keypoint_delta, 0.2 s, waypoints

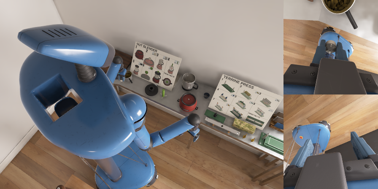R 238 1376 541, 0 100 0, 67 0 -74, 94. L -248 1420 1051, -1 100 0, 94 1 -34, 27. Base. Camera 1549, -5 85 53, 100 6 0

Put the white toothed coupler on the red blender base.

R500500500 L623500421476500505529501492
